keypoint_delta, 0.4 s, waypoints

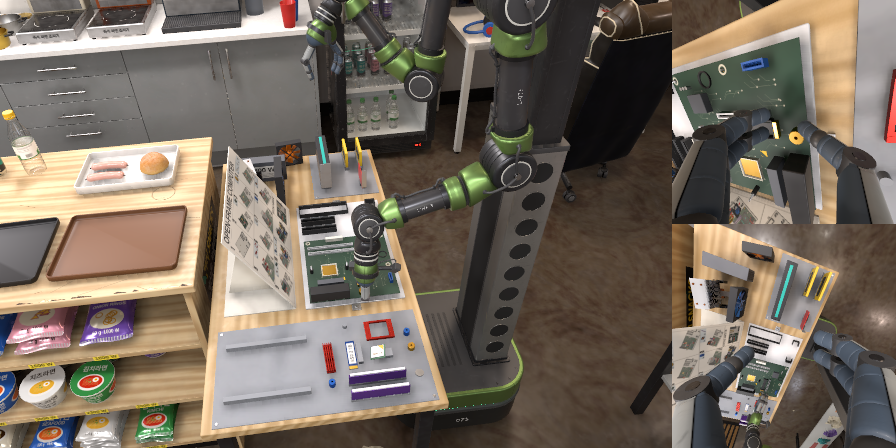R -64 662 1460, 0 100 0, 86 0 51, 65, tips 0 -42 145, 12 40 146, -12 40 146. L 42 1028 936, 5 93 37, -13 37 -92, 30, tips 0 24 146, 12 -24 147, -12 -23 146. Base. Camera 1068, -3 65 76, 100 4 0

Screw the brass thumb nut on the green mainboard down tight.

R502499498495500499503500503t500500500i500500500m500500500 L476500509501496509499502491t500499499i500500500m500500501 B500500501
